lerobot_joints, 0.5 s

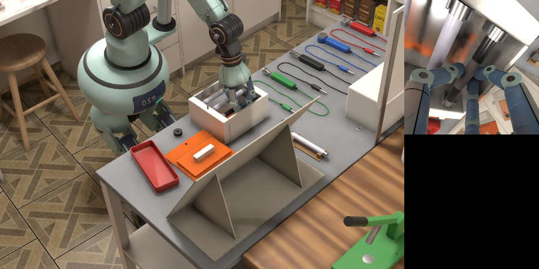R joints -5 10 114 -4 35 9, 452 35 82, 19 -1 -98, 98 -1 19, 12, tips 0 -20 147, 8 7 145, -9 7 145. Torso joints 144. Base. Camera 1427 -918 1218, -57 47 -67, 68 73 -7
{"j1.pos": -5.1, "j2.pos": 9.8, "j3.pos": 113.5, "j4.pos": -4.1, "j5.pos": 34.6, "j6.pos": 8.8, "grip.pos": 8, "thumb_x.pos": 0.0, "thumb_y.pos": -19.7, "thumb_z.pos": 146.6, "index_x.pos": 7.7, "index_y.pos": 7.1, "index_z.pos": 145.2, "middle_x.pos": -8.7, "middle_y.pos": 7.1, "middle_z.pos": 144.9, "t1.pos": 143.8, "forward.pos": 0.0, "left.pos": 0.0, "turn_left.pos": 0.0}

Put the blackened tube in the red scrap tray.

{"j1.pos": -5.1, "j2.pos": 9.7, "j3.pos": 113.5, "j4.pos": -4.1, "j5.pos": 34.7, "j6.pos": 8.7, "grip.pos": 23, "thumb_x.pos": 0.0, "thumb_y.pos": 15.6, "thumb_z.pos": 121.8, "index_x.pos": -22.9, "index_y.pos": -17.5, "index_z.pos": 112.4, "middle_x.pos": 22.7, "middle_y.pos": -17.6, "middle_z.pos": 112.3, "t1.pos": 143.9, "forward.pos": -0.2, "left.pos": -0.2, "turn_left.pos": 0.0}
